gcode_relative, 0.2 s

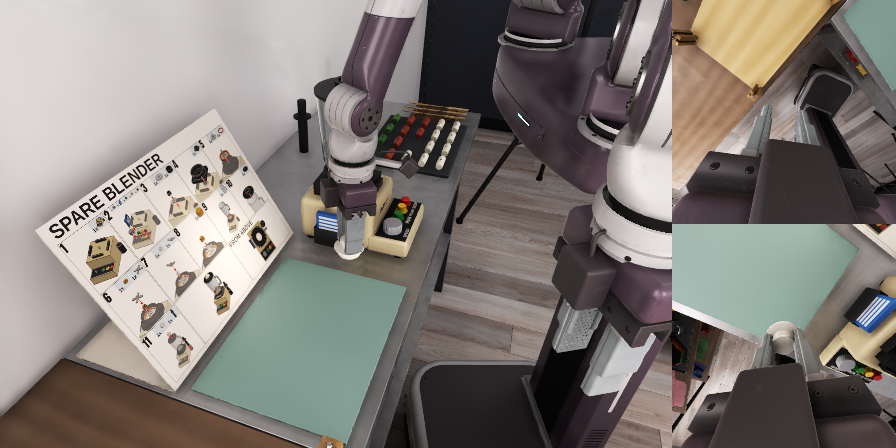R 398 89 140, 1 1 -100, 30 -95 -1, 28. L 210 468 309, 0 -1 -100, 20 -98 1, 32. Base. Camera 410 729 632, 1 -81 -58, -100 -1 -1

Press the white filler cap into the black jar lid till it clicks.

T1 G91 G1 X-1.9 Y-24.7 Z41.6 A0.0 B0.2 C1.0 S0.0
